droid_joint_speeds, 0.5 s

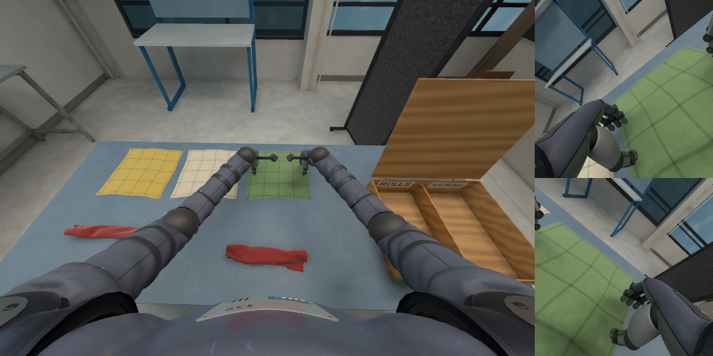R joints 37 17 -40 64 16 -54 32, 666 -173 44, 1 0 -100, 100 -1 1, 50, tips 15 14 124, 21 79 126, 4 79 125, -12 79 121, -28 82 110. L joints 39 3 -40 57 4 -56 37, 667 60 46, 1 0 -100, -100 1 -1, 49, tips 15 -15 124, 21 -79 126, 4 -80 125, -13 -80 122, -28 -81 110. Torso joints 834. Base. Head 0 54. Camera 123 0 715, 58 0 -81, 0 -100 0

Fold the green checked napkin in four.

[0.00, -0.09, -0.01, -0.26, -0.05, 0.21, 0.00, 0.49, 0.000, 0.000, 0.000, 0.000, 0.000, 0.000, 0.000, 0.000, 0.000, 0.000, 0.000, 0.000, 0.000, 0.000, 0.000, 0.03, -0.08, -0.01, -0.32, -0.04, 0.24, 0.02, 0.49, 0.000, 0.000, 0.000, 0.000, 0.000, 0.000, 0.000, 0.000, 0.000, 0.000, 0.000, 0.000, 0.000, 0.000, 0.000, 0.000, 0.000, 0.000, 0.000, 0.00, 0.00]
